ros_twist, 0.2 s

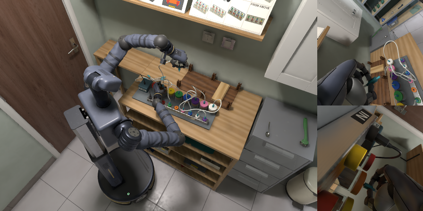R 549 153 980, 96 23 -15, -23 97 3, 1, tips 17 35 106, 19 57 108, 6 45 63, -10 43 56, -22 41 51. L 528 -43 1330, 13 15 -98, -77 64 0, 2, tips 18 -34 106, 19 -57 108, 7 -45 62, -11 -44 55, -22 -42 50. Base. Camera -60 -730 2204, 31 49 -81, 83 -56 -3

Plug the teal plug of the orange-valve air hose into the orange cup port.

right_twist: {linear: {x: 0.004, y: -0.005, z: -0.025}, angular: {x: 0.00, y: 0.00, z: 0.00}}
right_gripper: {position: 0.000}
right_thumb: {thumb_x: 0.007, thumb_y: 0.039, thumb_z: -0.027}
right_index: {index_x: 0.011, index_y: -0.035, index_z: -0.035}
right_middle: {middle_x: 0.000, middle_y: 0.000, middle_z: 0.000}
right_ring: {ring_x: 0.000, ring_y: 0.000, ring_z: 0.000}
right_little: {little_x: 0.000, little_y: 0.000, little_z: 0.000}
left_twist: {linear: {x: 0.000, y: 0.000, z: 0.000}, angular: {x: 0.00, y: 0.00, z: 0.00}}
left_gripper: {position: 0.000}
left_thumb: {thumb_x: 0.000, thumb_y: 0.000, thumb_z: 0.000}
left_index: {index_x: 0.000, index_y: 0.000, index_z: 0.000}
left_middle: {middle_x: 0.000, middle_y: 0.000, middle_z: 0.000}
left_ring: {ring_x: 0.000, ring_y: 0.000, ring_z: 0.000}
left_little: {little_x: 0.000, little_y: 0.000, little_z: 0.000}
cmd_vel: {linear: {x: 0.000, y: 0.000}, angular: {z: 0.00}}
